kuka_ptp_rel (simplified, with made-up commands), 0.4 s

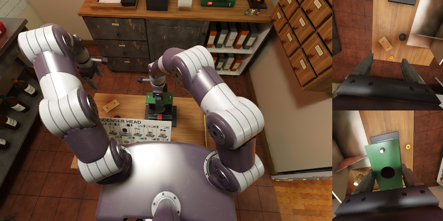R joints -34 35 35 71 0 39 124, 433 65 243, 0 0 -100, 100 0 0, 71. L joints 26 35 22 74 0 49 61, 483 398 311, 0 0 -100, -100 5 0, 77. Torso joints 838. Base. Head 3 63. Camera 5 5 934, 45 2 -89, 5 -100 0

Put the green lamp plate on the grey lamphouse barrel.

R: PTP_REL {A1 -0.02, A2 -0.26, A3 0.27, A4 0.31, A5 0.21, A6 -0.49, A7 -0.18}
R: GRIP(83.4)
L: PTP_REL {A1 0.01, A2 -0.17, A3 0.06, A4 0.17, A5 0.00, A6 -0.09, A7 -0.01}
